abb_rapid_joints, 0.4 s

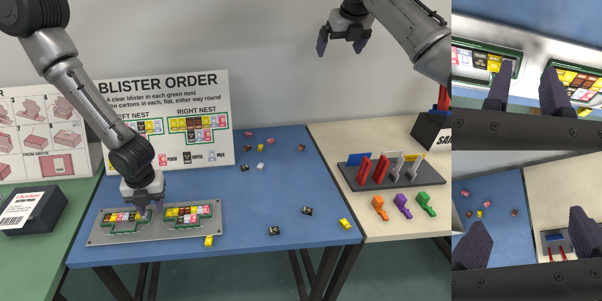R joints -24 3 -23 138 -15 -94 17, 269 -134 323, 37 0 -93, 0 -100 0, 94. L joints 15 57 -121 90 -19 -33 -54, -9 410 47, 0 0 -100, 7 -100 0, 35. Torso joints 672. Base. Camera -456 207 576, 78 0 -63, -6 -100 -6
T_ROB_R: MoveAbsJ [-24.0,2.7,-23.2,138.1,-14.8,-93.9,17.2], vmax, fine, tool0;
T_ROB_R: g_MoveTo 94.0;
T_ROB_L: MoveAbsJ [15.4,57.2,-120.6,89.9,-19.2,-33.4,-53.6], vmax, fine, tool0;
T_ROB_L: g_MoveTo 35.4;
Set_torso [671.6];
Set_base [0.0,0.0,0.0];

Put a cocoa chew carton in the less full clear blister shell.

T_ROB_L: MoveAbsJ [16.5,50.2,-118.5,96.6,-8.0,-45.0,-54.6], vmax, fine, tool0;
Set_base [0.0,-0.1,0.0];
